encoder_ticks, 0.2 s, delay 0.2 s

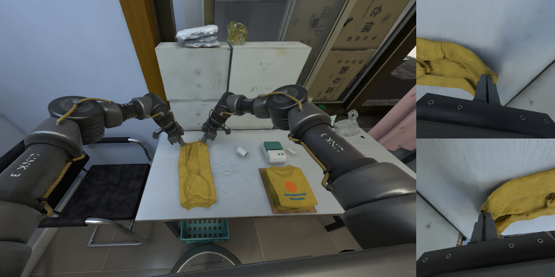R joints 91 5 -121 56 -39 24 66, 675 -33 82, 10 40 -91, -99 7 -8, 4. L joints 90 10 -113 59 -52 18 57, 662 84 80, 8 -30 -95, 100 2 8, 2. Torso joints 701. Base. Camera 130 -8 649, 70 -7 -71, -9 -100 0
3080,2106,676,2686,1601,2324,2804,4,3071,2160,759,2724,1454,2252,2694,2,701,0,0,2048

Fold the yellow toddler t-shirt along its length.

3089,2117,684,2718,1595,2304,2813,6,3077,2170,766,2749,1451,2237,2704,0,701,0,0,2048
